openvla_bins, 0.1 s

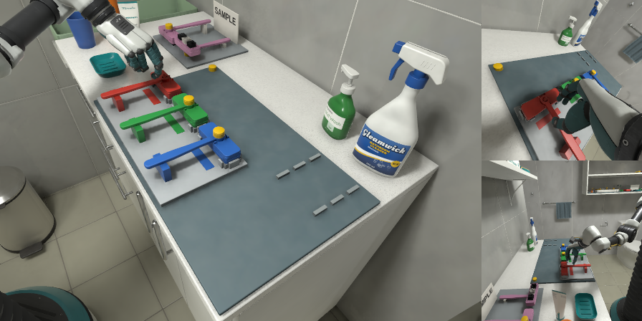R -233 -227 746, 3 58 81, 91 32 -25, 35, tips 15 22 125, 24 72 126, 6 72 125, -10 40 66, -22 39 59. Base. Camera 485, 4 -70 -71

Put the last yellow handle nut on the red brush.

133 126 130 126 110 111 91 128 128 128 128 128 128 128 128 128 128 128 128 128 128 128 128 128 128
